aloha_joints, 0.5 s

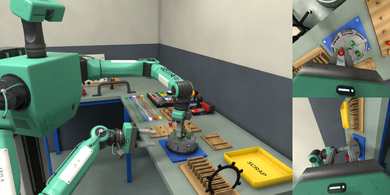R joints 33 31 -63 130 -15 -56 146, 534 5 147, 85 50 -16, -14 -8 -99, 40. L joints 87 35 -91 93 87 -88 -133, 627 161 103, 0 1 -100, 19 98 1, 21. Torso joints 641. Base. Camera 714 -750 585, -25 91 -33, 97 26 0
[1.517, 0.606, -1.589, 1.617, 1.515, -1.528, -2.325, 0.19, 0.580, 0.540, -1.094, 2.270, -0.261, -0.979, 2.556, 0.37, 0.641, 0.000, 0.000, 0.000]

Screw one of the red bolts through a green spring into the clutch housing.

[1.537, 0.607, -1.611, 1.617, 1.537, -1.512, -2.699, 0.13, 0.586, 0.540, -1.092, 2.274, -0.255, -0.985, 2.554, 0.37, 0.638, 0.000, 0.000, 0.000]
